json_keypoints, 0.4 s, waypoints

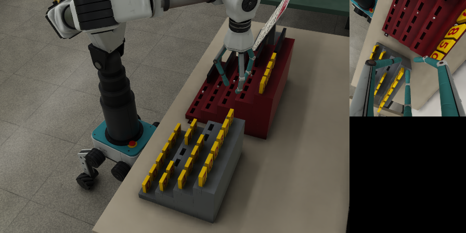R 630 -94 1021, 1 0 -100, 99 14 1, 40, tips 0 -27 199, 23 13 200, -23 13 200. Base. Camera 984 -941 1772, -41 59 -70, 85 53 -5
{"arm": {"points": [628.9, -94.8, 1141.1, 600.0, -98.8, 1020.9, 659.3, -90.2, 1021.3], "thumb": [0.0, -26.7, 199.4], "index": [22.5, 13.3, 199.7], "middle": [-22.8, 13.1, 199.6]}, "base": [0.0, 0.0, 0.000]}

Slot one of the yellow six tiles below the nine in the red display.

{"arm": {"points": [545.5, -177.4, 1037.9, 515.1, -181.9, 918.0, 575.3, -172.7, 917.8], "index": [23.1, 13.8, 199.8], "middle": [-22.5, 12.7, 199.7]}, "base": [0.0, 0.1, 0.000]}
